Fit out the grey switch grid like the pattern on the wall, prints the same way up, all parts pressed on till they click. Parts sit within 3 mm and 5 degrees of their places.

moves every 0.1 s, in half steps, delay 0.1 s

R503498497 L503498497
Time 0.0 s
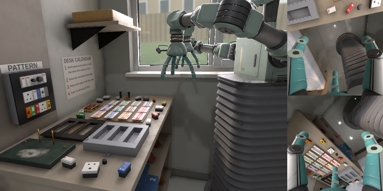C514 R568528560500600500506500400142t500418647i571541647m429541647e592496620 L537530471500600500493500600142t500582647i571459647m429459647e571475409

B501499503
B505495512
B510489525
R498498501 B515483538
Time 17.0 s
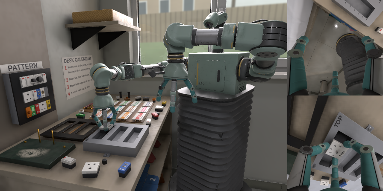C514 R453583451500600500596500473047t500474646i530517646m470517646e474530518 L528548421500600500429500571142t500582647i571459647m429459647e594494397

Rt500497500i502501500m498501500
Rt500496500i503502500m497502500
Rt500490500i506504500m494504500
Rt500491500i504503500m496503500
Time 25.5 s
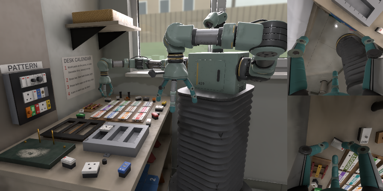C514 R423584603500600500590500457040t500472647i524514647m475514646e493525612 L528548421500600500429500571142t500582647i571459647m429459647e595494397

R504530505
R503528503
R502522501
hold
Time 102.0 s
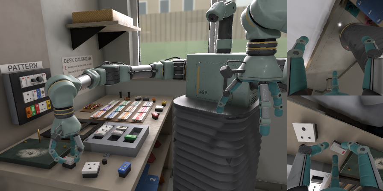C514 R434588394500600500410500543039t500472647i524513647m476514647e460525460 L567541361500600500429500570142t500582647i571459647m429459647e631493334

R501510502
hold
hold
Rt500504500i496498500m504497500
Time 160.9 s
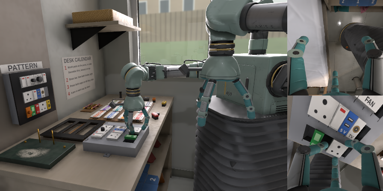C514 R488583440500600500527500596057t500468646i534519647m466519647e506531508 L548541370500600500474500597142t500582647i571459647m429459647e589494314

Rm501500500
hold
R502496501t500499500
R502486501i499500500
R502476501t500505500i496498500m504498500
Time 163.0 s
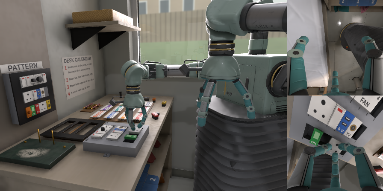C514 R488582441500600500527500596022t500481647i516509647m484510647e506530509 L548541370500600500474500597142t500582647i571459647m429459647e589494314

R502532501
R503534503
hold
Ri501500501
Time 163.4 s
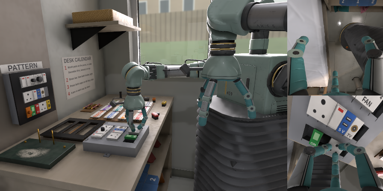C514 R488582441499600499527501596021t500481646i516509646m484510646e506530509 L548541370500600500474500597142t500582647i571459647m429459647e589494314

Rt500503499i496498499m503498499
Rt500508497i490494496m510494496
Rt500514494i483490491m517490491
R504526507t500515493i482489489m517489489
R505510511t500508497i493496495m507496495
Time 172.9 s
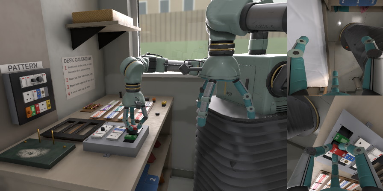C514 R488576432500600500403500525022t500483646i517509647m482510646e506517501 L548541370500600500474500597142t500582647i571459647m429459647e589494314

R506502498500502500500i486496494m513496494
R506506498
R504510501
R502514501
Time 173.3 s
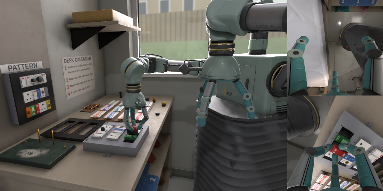C514 R489577431500600500403500526022t500483646i517510647m482510647e505518500 L548541370500600500474500597142t500582647i571459647m429459647e589494314

R501518502
R501518502
R501518502
hold
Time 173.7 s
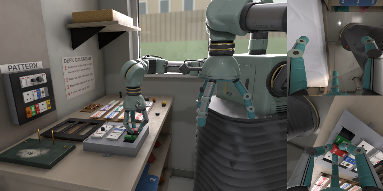C514 R489580431500600500403500526022t500483646i516510647m482510647e505520500 L548541370500600500474500597142t500582647i571459647m429459647e589494314

hold
R503500503
hold
hold
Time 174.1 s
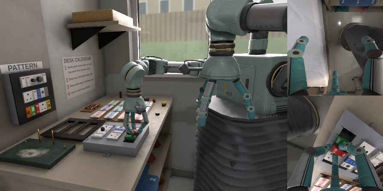C514 R489581432500600500403500526022t500483646i517510647m482510646e505521500 L548541370500600500474500597142t500582647i571459647m429459647e589494314

hold
Rt500503498i493498497m507498497
Rt500500501i499500500m501500500
Rt500498500i501501500m499501500
Rt500497500i502501500m498501500
Rt500496500i503502500m497502500
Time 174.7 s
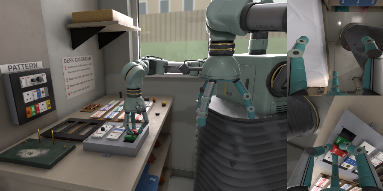C514 R489581432500600500403500526025t500482647i518511647m481511647e505521500 L548541370500600500474500597142t500582647i571459647m429459647e589494314

Rt500495500i504502500m496502500
Rt500496500m498501500
Rt500497500i501501500
Rm501500500
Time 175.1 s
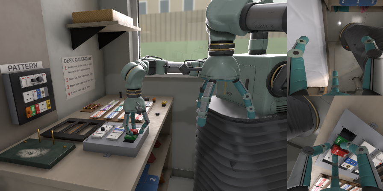C514 R489581432500600500403500526034t500476647i522513647m478513647e505521500 L548541370500600500474500597142t500582647i571459647m429459647e589494314

hold
R501492502
R502480501
R502472501t500505500i495497499m504497500
R502468501e500488494
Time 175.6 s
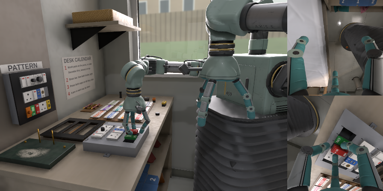C514 R489579432500600500403500526029t500478647i520512647m480512647e505519500 L548541370500600500474500597142t500582647i571459647m429459647e589494314

R499474502t500505500i495497500m504497500e500490494
R491482505t500505500i496497500m505497500e500496494
R486490508t500505500i496497500m505497500e500502500
R482496511t500505500i495497500m505497500e499500498
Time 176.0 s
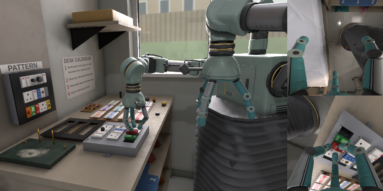C514 R488577432500600500403500526019t500483647i515509647m485509647e505518500 L548541370500600500474500597142t500582647i571459647m429459647e589494314

R484496511t500505500i495497500m505497500
R490498507t500505500i495497500m505497500
Rt500505500i495497500m505497500
Rt500505500i495497500m505497500
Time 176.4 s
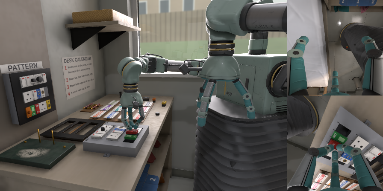C514 R486577433500600500403500526006t500490647i510505647m490505647e505518501 L548541370500600500474500597142t500582647i571459647m429459647e589494314

Rt500505500i495497500m505497500
Rt500502500i498499499m502499499
Rt500512493i485491490m515491490
Rt500508496i490494494m510494494
Rt500504498i494497497m506497497
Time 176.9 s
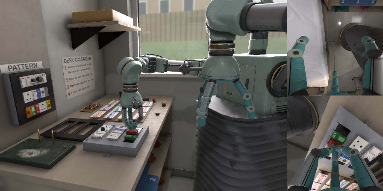C514 R486577433500600500403500526000t500493647i506504647m494504647e505518501 L548541370500600500474500597142t500582647i571459647m429459647e589494314

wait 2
R501508502
R501520502
R501532502
R502536501
R501540504t500511494i486492491m514492491
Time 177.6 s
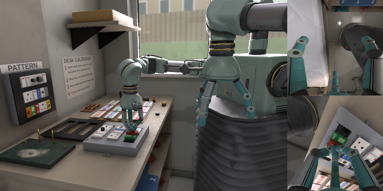C514 R486580433500600500403500526000t500493647i506504647m494504647e505520501 L548541370500600500474500597142t500582647i571459647m429459647e589494314

R501540504t500526482i469482472m531482472
R501538504t500537469i458476450m542476450
Rt500538466i458475446m543475446
Rt500537467
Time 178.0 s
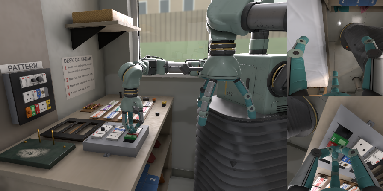C514 R486581433499600499403500526000t500495645i505503645m495503645e505521501 L548541370500600500474500597142t500582647i571459647m429459647e589494314

hold
Ri458476447m542476447
hold
R501526504
R501512504
R501494504t500536468i459476448m541476448
R503470510502502499500t500525480i468481467m532481467
R506448521500506500500t500499496i494496492m506497492
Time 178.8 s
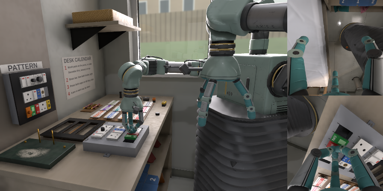C514 R486581433500600500403500526000t500495645i505503645m495503645e505520501 L548541370500600500474500597142t500582647i571459647m429459647e589494314

R519444551500518500500t500480501i517509500m484509500e506478550
R534460586500530500500t500479502i519511502m481511502
R547480626500546500500
R556494657500556500500
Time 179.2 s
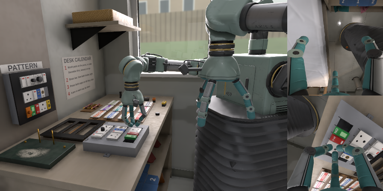C514 R488575441500600500406500535028t500476646i519510646m482510646e507518511 L548541369500600500474500597142t500582647i571459647m429459647e589494314

R562498676500564500500
R567498685500566500500
R567498687500568500500
R569498686500568500500
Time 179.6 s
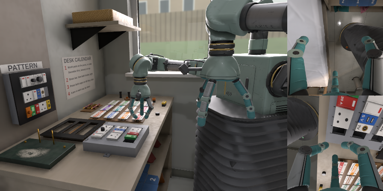C514 R497574467499600500423500564039t500472647i524513647m476513647e516520539 L548541370500600500474500597142t500582647i571459647m429459647e589494314

R569498686501568498500
R569498686501570498500
R569498686501570498500
R569498684502570499500
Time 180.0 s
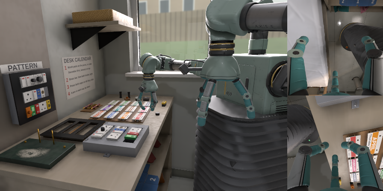C514 R507574496500600500451500587039t500472647i524513647m476513647e535522564 L548541370500600500474500597142t500582647i571459647m429459647e589494314

R569498684502568499500
R569498684500568500500
R569498686500568500500
R569498684500568500500
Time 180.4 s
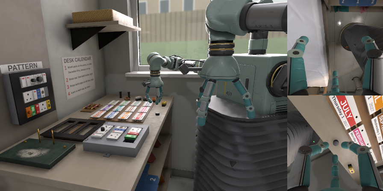C514 R517574524500600499486500599039t500472647i524513647m476513647e563526582 L548541370500600500474500597142t500582647i571459647m429459647e589494314

R568500682502568499500
R563506673502564499500
R556526650502556499500e629514514 Le498500501
R545546618502544499500e600516506
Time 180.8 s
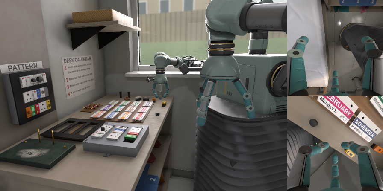C514 R527575552500600499521501598039t500472647i524513647m476513647e590528588 L548541370500600500474500597142t500582647i571459647m429459647e589494314

R531552576502528499500e561518501
R519546542502516499500
R509528518
hold
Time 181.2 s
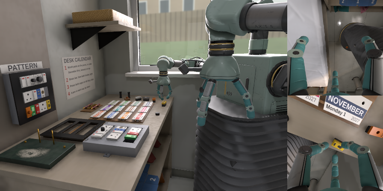C514 R532583565500600500536500593039t500472647i524513647m476513647e598530588 L548541370500600500474500597142t500582647i571459647m429459647e589494314

hold
hold
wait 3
R501496496
hold
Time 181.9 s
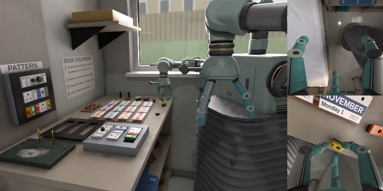C514 R532584565500600500537500593039t500472647i524513647m476513647e598530588 L548541370500600500474500597142t500582647i571459647m429459647e589494314

hold
hold
hold
R503504495
R502512493
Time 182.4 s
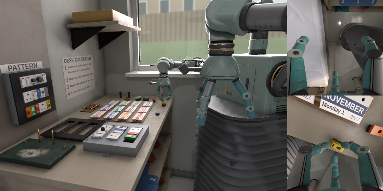C514 R532584565500600500537500593039t500472647i524513647m476513647e598530588 L548541370500600500474500597142t500582647i571459647m429459647e589494314

R502522493
R501528496
R501526498
R501520498
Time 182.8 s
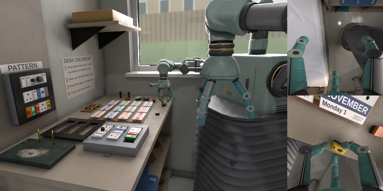C514 R532588564500600500537500593039t500472647i524513647m476513647e598531588 L548541370500600500474500597142t500582647i571459647m429459647e589494314

hold
hold
hold
Rt500505500i496498500m504498500
R502498499i495497500m505497500
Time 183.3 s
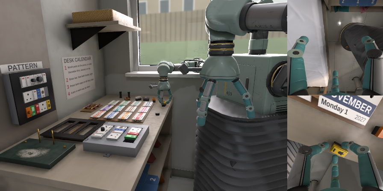C514 R532590564500600500537500593039t500473647i524513647m476513647e598531588 L548541370500600500474500597142t500582647i571459647m429459647e589494314

Rt500506500i495497500m505497500
Rt500506500i495497500m505497500
Rt500505500i495497500m505497500
Rt500505500i499500500m501500500
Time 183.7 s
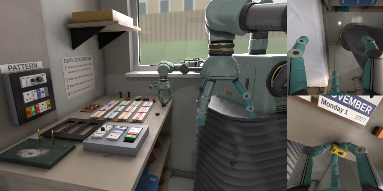C514 R532590564500600500537500593026t500480647i519510647m481510647e598531588 L548541370500600500474500597142t500582647i571459647m429459647e589494314

Rt500501500i497499499m503499499
Rt500504498i493496497m507497497
Rt500507496i488493494m512494494
Rt500509495i486493493m514493493
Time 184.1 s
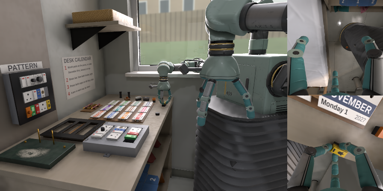C514 R532590564500600500537500593022t500483646i518509647m482510647e598531588 L548541370500600500474500597142t500582647i571459647m429459647e589494314

Rm513493494
Rt500507497
hold
hold
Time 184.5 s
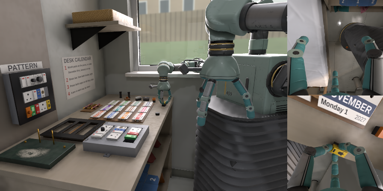C514 R532590564500600500537500593021t500483646i517509647m483509647e598531588 L548541370500600500474500597142t500582647i571459647m429459647e589494314

R503482497
R500468494500502500500
R495460476500508500500
R485462454500516500500
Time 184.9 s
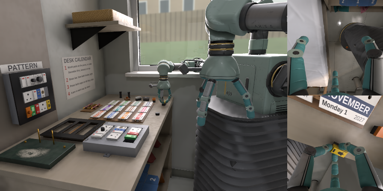C514 R531587563500600500538500592021t500483646i517509647m482509647e597530588 L548541370500600500474500597142t500582647i571459647m429459647e589494314

R470468417500530500500
R455476382500544500500
R445480354500554500500
R440482336500560500500
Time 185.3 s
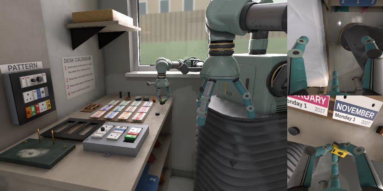C514 R525583548500600500555500584021t500483646i517509647m482509647e584529587 L548541370500600500474500597142t500582647i571459647m429459647e589494314

R437482329500564500500
R436482325498566501500e320466434
R436484325498568501500e319460415
R436484325498568501500e322464398
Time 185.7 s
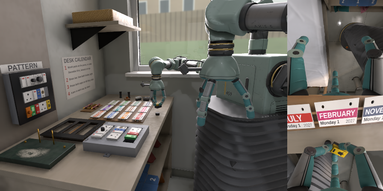C514 R515581522500600500579500561021t500483646i517509647m482509647e556525579 L548541370500600500474500597142t500582647i571459647m429459647e589493314

R434484325500568500500e331468385
R436484325500568500500i487495494m513495494e341478371
R434484325501568502500e355486359
R436482323499568502500e368492349
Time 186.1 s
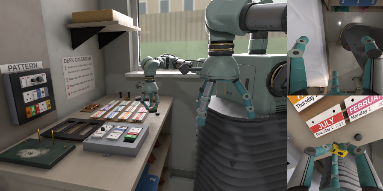C514 R504579495500600501596499529021t500483646i517509647m483509647e531520560 L548541370500600500474500597142t500582647i571459647m429459647e589494314

R436484323499568502500e383498343
R436482325498566501500e398500338
R439484334498564501500e415504339
R445486347498558501500
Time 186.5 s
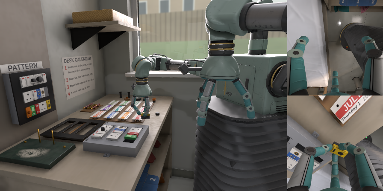C514 R494577469500600500600500494021t500483646i517509647m483509647e514520536 L548541370500600500474500597142t500582647i571459647m429459647e589494314

R456488379498546501500
R468492413501534502500
R483498451500520500500
R493502475
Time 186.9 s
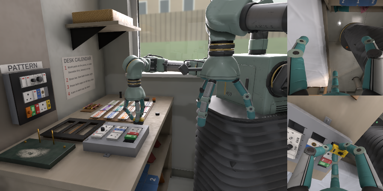C514 R488576452500600501596500473021t500483646i517509647m483509647e508520519 L548541370500600500474500597142t500582647i571459647m429459647e589494314

R498504492498504501500
hold
hold
hold
